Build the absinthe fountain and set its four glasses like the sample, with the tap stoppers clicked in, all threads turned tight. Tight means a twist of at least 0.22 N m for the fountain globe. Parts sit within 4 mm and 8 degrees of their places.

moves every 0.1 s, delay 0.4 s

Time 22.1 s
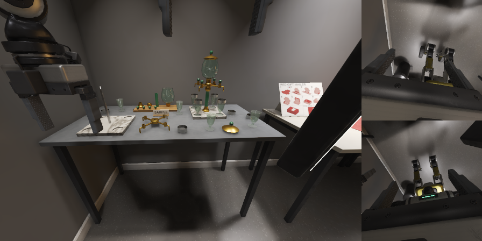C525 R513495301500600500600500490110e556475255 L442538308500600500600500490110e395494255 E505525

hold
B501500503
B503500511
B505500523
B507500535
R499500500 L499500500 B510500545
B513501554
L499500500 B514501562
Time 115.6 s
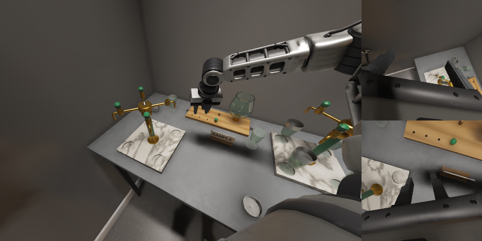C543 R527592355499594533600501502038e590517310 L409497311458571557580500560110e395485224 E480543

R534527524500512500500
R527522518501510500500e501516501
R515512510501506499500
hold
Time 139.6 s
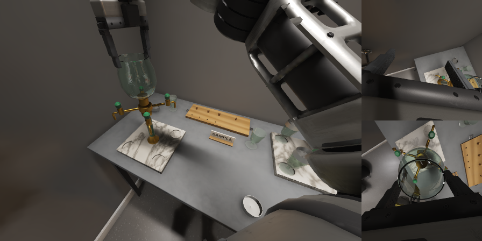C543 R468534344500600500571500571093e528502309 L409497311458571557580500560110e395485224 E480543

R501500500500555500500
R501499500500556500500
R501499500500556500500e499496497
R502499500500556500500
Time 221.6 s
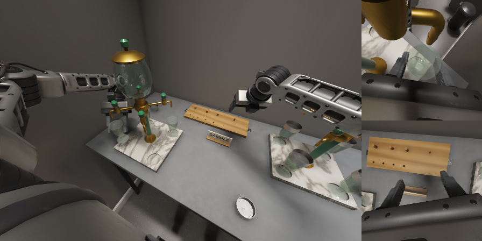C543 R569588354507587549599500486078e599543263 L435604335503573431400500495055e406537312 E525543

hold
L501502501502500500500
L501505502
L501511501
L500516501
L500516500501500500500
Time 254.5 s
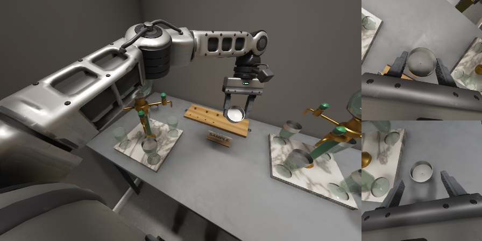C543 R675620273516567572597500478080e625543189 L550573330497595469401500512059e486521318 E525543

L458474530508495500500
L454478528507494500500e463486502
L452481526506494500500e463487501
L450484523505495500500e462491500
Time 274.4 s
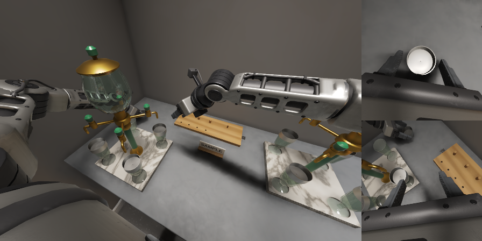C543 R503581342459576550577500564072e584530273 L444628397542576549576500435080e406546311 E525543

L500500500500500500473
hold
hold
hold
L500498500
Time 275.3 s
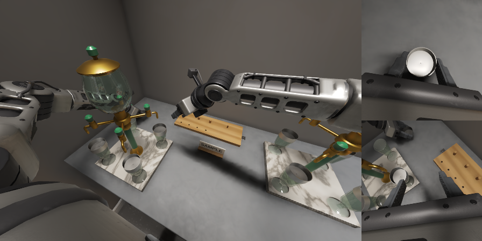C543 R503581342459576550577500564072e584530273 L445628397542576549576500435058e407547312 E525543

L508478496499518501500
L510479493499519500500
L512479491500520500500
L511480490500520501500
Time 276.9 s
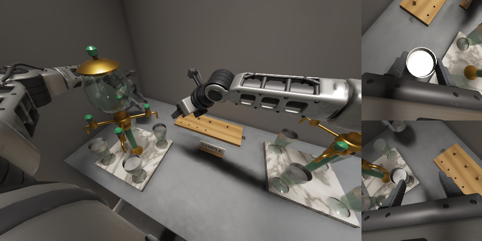C543 R503581342459576550577500564072e584530273 L454598380560580495491500400058e408539313 E525543

L486496480499520499500
L487497478499520498500
L488499474499520498500
L490500472498519498500
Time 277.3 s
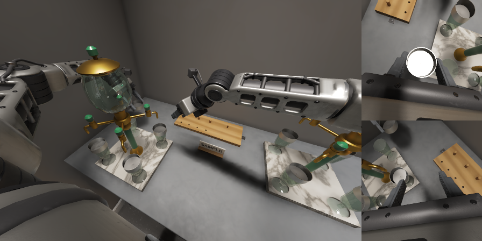C543 R503581342459576550577500564072e584530273 L449595373556580478462501408058e410538315 E525543

L494501472498516499500
L498501475498512499500
L499500485499507499500
hold
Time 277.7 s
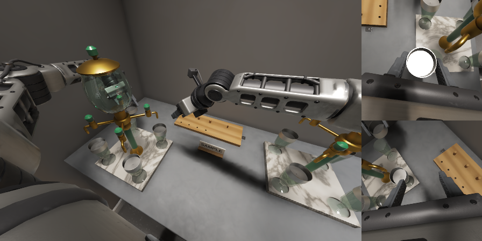C543 R503581342459576550577500564072e584530273 L444594363549578461437501423058e409538314 E525543

L500500500
L501500500
hold
L500500500
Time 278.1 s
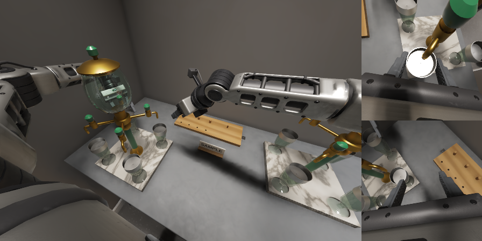C543 R503581343459576550577500564072e584530273 L443594354543577453426501433058e405538311 E525543

L500502500
L501505500500500499500
L501510500
L501515500
L500515500
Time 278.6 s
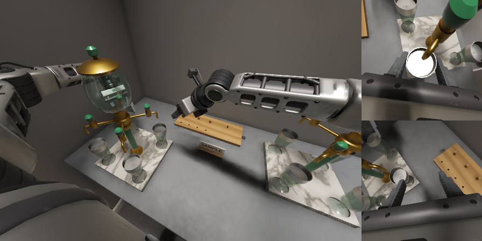C543 R503581342459576550577500564072e584530273 L443595354543577453426501433058e405538311 E525543

L500511500
L500506500
hold
hold
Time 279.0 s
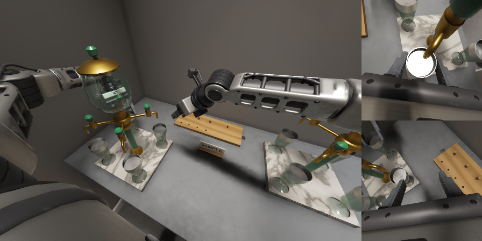C543 R503581342459576550577500564072e584530273 L443599354544576452426501433058e406539311 E525543

L499501500500500500522
hold
hold
hold
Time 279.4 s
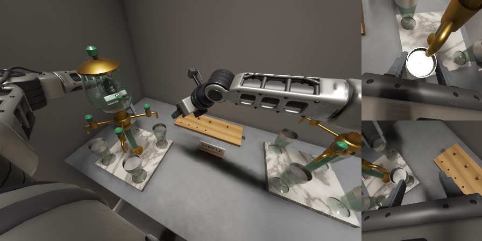C543 R503581343459576550577500564072e584530273 L443602354544576452426501433058e406540312 E525543

L496492505e503496503
L489480513e508492506
L487469515503498503500e503487503
L490465511507493508500
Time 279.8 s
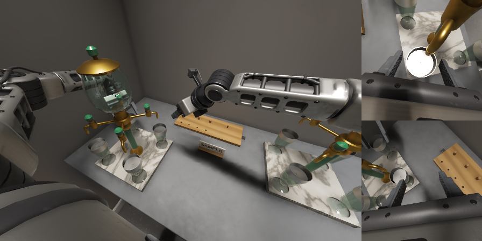C543 R503581342459576550577500564072e584530273 L443602354544576452426501433080e406541312 E525543

L496460508509489510500
L502453510509487510500
L511450515506485507500
L520452520502483503500
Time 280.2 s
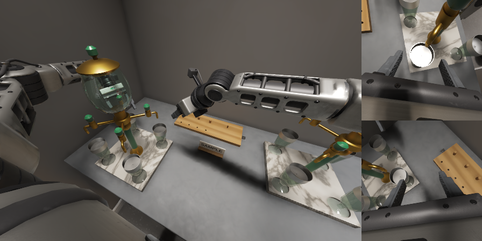C543 R503581342459576550577500564072e584530273 L439592359543579456427501431080e408537313 E525543

L531459523499483498500
L541466524496483494500e524487518
L548471521495485491500e524488515
L552473516496487490500
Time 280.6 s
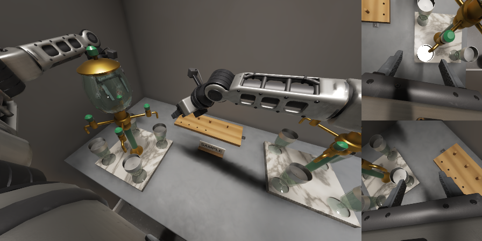C543 R503581343459576550577500564072e584530273 L441572364540588474443501418080e402531308 E525543

L553473509497489490500
L553471502497490491500
L548471499498491491500
L542473500498491491500
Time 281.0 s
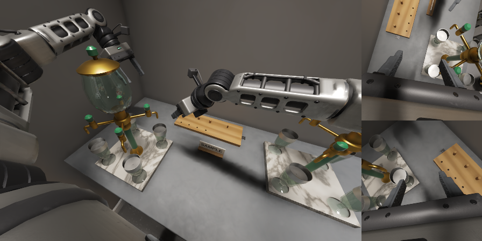C543 R503581342459576550577500564072e584530273 L459558373553582480464500407080e411525315 E525543

L530481502499493493500e505494502
L514491501
hold
L499501500
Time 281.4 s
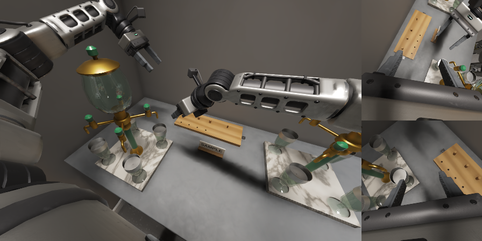C543 R503581342459576550577500564072e584530273 L481546374566574485478500402080e417523318 E525543

hold
hold
hold
hold
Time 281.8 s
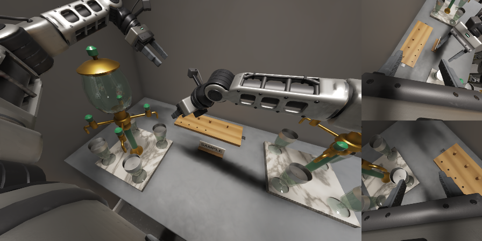C543 R503581342459576550577500564072e584530273 L487542374570571488483500402080e418521318 E525543

hold
hold
hold
hold
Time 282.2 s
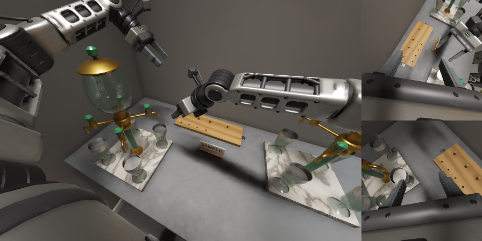C543 R503581342459576550577500564072e584530273 L486542374570571488482500402080e418522318 E525543

hold
hold
hold
hold
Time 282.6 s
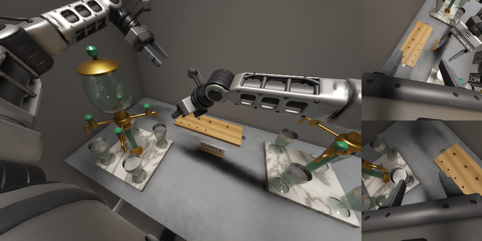C543 R503581342459576550577500564072e584530273 L486542374570571488482500402080e418522318 E525543

done
